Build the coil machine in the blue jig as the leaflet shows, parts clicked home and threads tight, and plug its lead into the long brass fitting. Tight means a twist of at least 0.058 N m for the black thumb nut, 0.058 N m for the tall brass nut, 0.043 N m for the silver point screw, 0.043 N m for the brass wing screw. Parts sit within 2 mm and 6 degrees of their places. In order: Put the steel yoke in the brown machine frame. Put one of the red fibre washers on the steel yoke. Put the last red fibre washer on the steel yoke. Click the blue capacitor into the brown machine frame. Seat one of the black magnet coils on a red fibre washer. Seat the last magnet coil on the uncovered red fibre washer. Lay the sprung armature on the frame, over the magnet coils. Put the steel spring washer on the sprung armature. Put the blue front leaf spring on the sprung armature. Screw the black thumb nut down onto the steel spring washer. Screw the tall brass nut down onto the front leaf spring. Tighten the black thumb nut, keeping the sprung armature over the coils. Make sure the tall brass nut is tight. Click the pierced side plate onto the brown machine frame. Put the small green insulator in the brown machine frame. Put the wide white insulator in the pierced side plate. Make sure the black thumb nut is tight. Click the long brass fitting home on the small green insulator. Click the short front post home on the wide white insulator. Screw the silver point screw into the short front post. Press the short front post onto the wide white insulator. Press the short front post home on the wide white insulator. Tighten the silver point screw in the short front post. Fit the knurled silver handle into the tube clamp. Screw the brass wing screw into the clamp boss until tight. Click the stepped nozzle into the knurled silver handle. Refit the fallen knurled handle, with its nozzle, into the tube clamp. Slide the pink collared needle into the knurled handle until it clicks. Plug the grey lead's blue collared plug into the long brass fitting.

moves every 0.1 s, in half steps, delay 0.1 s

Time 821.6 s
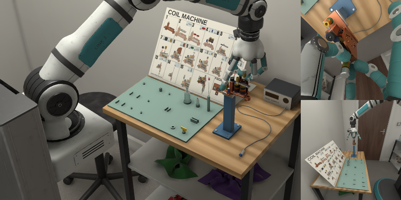C536 R566731586498600498577500436012t500486633i589471645m507511632r492511632l406470644e487626542

hold
hold
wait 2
R500500498
R500502498m501494498r499495498
hold
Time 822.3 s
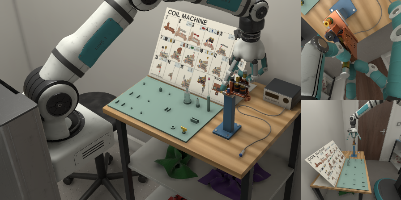C536 R567731585497600498576501435012t500486633i589471645m507511632r492512632l406470644e487627541

R498504500
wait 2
Rt500508494i501500499m501493496r500494497l499500499
R498506498t500512490i503499499m498490493r503490493l498499498
R498508500t500515487i502499499m497487491r504488491l499500499
Ri501500500l502500501
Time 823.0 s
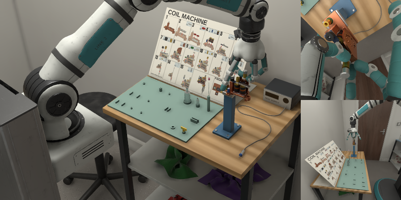C536 R567731586497600498576501435012t500486632i590471645m507512632r492512632l406470643e487627541

R496510500t500515488i498501501l504501502
R496512500
hold
Ri499500500l502501501
hold
hold
